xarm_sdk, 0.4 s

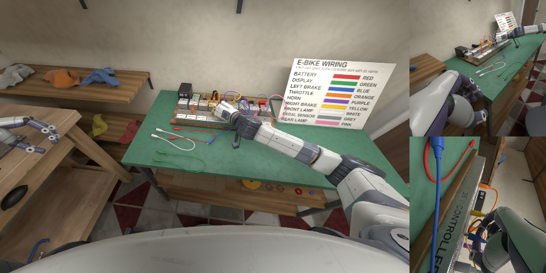R 642 -124 82, 87 -23 -43, 31 94 12, 1, tips 18 34 106, 19 56 108, 7 45 63, -10 43 56, -22 42 51. L 390 479 183, -25 -49 -84, -75 64 -15, 24, tips 15 -28 124, 21 -66 125, 4 -66 125, -12 -67 122, -27 -69 109. Base. Camera 125 -3 536, 61 -3 -79, -5 -100 0
right.set_servo_cartesian([642.3, -124.0, 81.7, 164.0, 63.5, 147.3])
right.set_gripper_position(11)
right.move_thumb(18.4, 34.3, 106.3)
right.move_index(19.4, 56.0, 108.1)
right.move_middle(6.8, 45.1, 62.7)
right.move_ring(-10.4, 42.8, 56.0)
right.move_little(-21.8, 41.6, 50.5)
left.set_servo_cartesian([390.5, 478.8, 182.8, -169.7, -31.8, -136.1])
left.set_gripper_position(211)
left.move_thumb(15.1, -27.5, 124.4)
left.move_index(21.0, -66.1, 125.4)
left.move_middle(4.1, -66.5, 125.0)
left.move_ring(-12.4, -67.2, 121.7)
left.move_little(-27.4, -68.8, 109.3)
base.move(0.0, 0.0, 0.0)

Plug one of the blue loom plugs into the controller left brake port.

right.set_servo_cartesian([642.3, -124.0, 77.7, 164.0, 63.6, 147.3])
right.set_gripper_position(5)
right.move_thumb(19.2, 45.3, 100.2)
right.move_index(20.4, 45.0, 101.1)
right.move_middle(6.8, 45.1, 62.8)
right.move_ring(-10.6, 42.9, 56.1)
right.move_little(-21.3, 41.5, 50.4)
left.set_servo_cartesian([390.4, 478.6, 182.9, -169.7, -31.8, -136.1])
left.set_gripper_position(207)
left.move_thumb(15.2, -27.5, 124.4)
left.move_index(21.0, -66.4, 124.7)
left.move_middle(4.1, -65.8, 125.5)
left.move_ring(-12.4, -67.1, 121.7)
left.move_little(-27.3, -68.6, 109.3)
base.move(0.0, 0.1, 0.0)
